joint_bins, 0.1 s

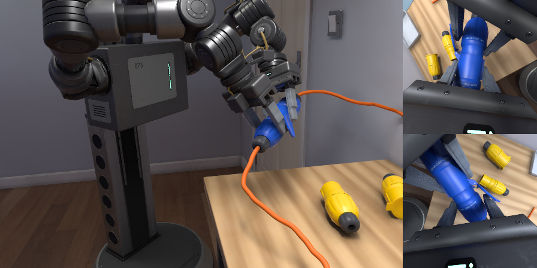R joints 118 30 -110 88 -54 14 81, 668 -162 987, 39 36 -85, 91 -32 28, 60. L joints 118 -7 -112 63 -50 21 75, 664 -104 993, 36 -36 -86, -92 4 -40, 53. Torso joints 592. Camera 979 -778 1204, -61 73 -31, 78 62 -5

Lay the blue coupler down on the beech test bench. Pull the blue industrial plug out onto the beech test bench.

128 130 128 128 128 128 127 117 128 129 128 129 128 128 128 99 128
